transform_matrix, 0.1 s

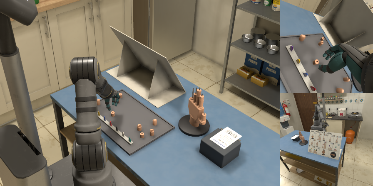R 392 343 70, 0 0 -100, 94 34 0, 28, tips 13 19 104, 20 60 105, 5 59 105. Base. Camera -356 -737 1111, 52 61 -59, 76 -65 0
matrix: -0.338 0.941 -0.004 0.392 0.941 0.338 0.000 0.343 0.002 -0.004 -1.000 0.070; gripper: 0.028; thumb: 0.013 0.019 0.104; index: 0.020 0.060 0.105; middle: 0.005 0.059 0.105
base: 0.000 0.000 0.000

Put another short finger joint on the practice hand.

matrix: -0.338 0.941 -0.004 0.394 0.941 0.338 0.000 0.345 0.001 -0.004 -1.000 0.064
